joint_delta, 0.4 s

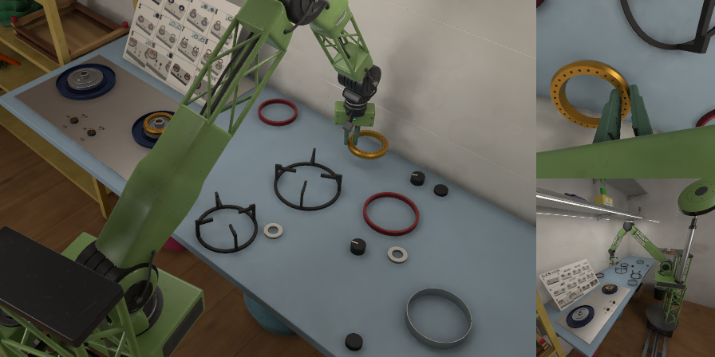R joints 14 46 101 0 34 -39, 853 -199 929, 0 0 -100, -42 91 0, 15. Torso joints 698. Base. Camera -426 -631 2077, 63 35 -70, 49 -87 0

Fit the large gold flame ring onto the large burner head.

R455454568497475806485 B500500500
